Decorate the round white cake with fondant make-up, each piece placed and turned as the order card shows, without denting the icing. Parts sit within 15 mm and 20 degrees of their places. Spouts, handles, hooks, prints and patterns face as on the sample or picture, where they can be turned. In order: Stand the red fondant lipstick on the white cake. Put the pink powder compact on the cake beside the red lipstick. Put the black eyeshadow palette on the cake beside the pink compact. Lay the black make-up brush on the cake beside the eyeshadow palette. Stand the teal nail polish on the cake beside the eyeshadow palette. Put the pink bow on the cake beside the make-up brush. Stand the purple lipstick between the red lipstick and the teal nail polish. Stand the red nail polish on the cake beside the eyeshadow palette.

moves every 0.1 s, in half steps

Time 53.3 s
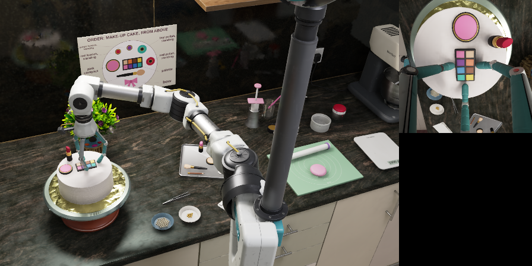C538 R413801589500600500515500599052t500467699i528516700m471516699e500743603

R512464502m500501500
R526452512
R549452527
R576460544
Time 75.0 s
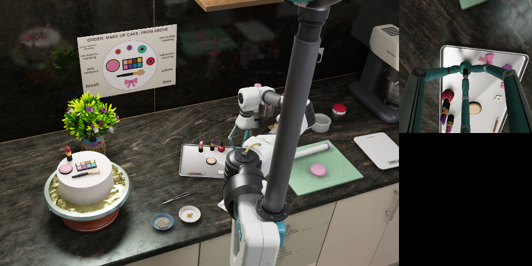C538 R565849672500600500457500409022t500483700i515509700m485508699e600742595

Rt500506500i496497500m504498500
Rt500506500i496498500m504497500
Rt500506500i496498500m504497500
Rt500502500i496498500m504497500
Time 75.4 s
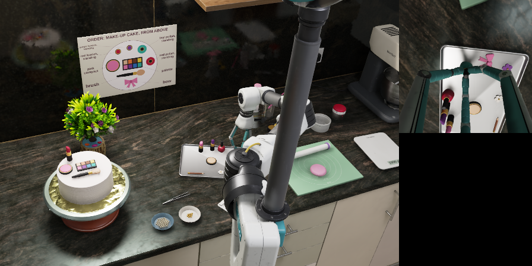C538 R565849672500600500457500409010t500490700i510506700m490506700e600742595

Rt500503498i496498498m504498498
Rt500505497i494497497m506497497
R499496497
R499492497t500504499i495497498
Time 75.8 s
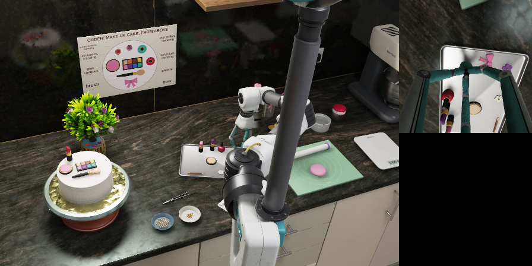C538 R565849672500600500457500409008t500491699i510506699m490506699e600742595

R497486496
R496478495
R489468492
R478458486
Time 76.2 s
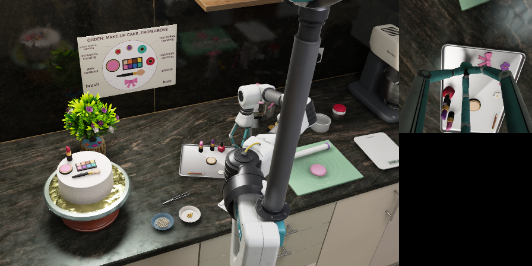C538 R565846672500600500457500410008t500491699i510506699m491506699e601740595

R460450478
R443444471
R423438462
R407434457e480468512
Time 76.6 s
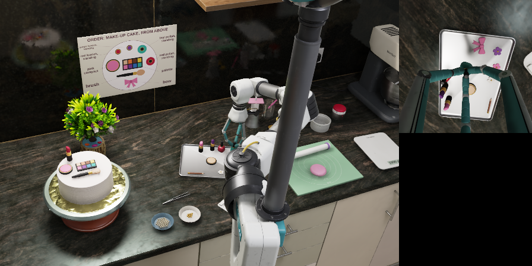C538 R554836667500600501457501410008t500491699i510506699m491506699e601733594

R397432451e476474514
R392432448
R388434446
R385436444
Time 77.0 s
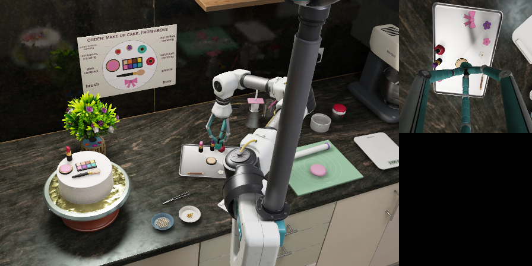C538 R535824659500600501457501410008t500491699i510506699m491506699e598726596

R385438444e454484525
R383442443e448492529
R385442444e445496529
R383444443e437496532
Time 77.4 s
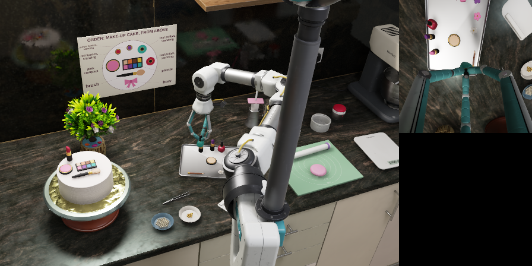C538 R515814650500600501457501410008t500491699i510506699m491506699e590722600

R383444443m504496498e432500533
R383446443
R383448443
R383450443
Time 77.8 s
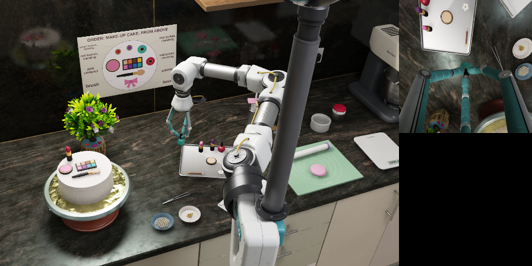C538 R494805640500600501457501410008t500491699i510506699m490505699e579722605

R381452442e412522532
R381452442
R381452442
R381454442
